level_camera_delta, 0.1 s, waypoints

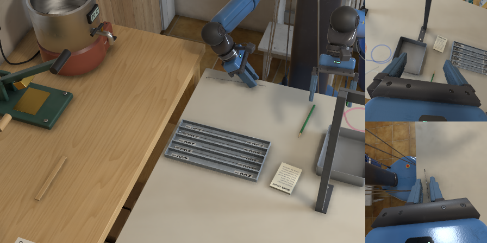R 154 1435 1439, 57 81 -15, -26 0 -97, 22. L 345 1255 1170, -17 78 -61, -96 0 27, 94. Camera 1453, -4 75 66, 100 5 0

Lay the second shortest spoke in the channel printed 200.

R500501500500501501478 L499500500501500500500
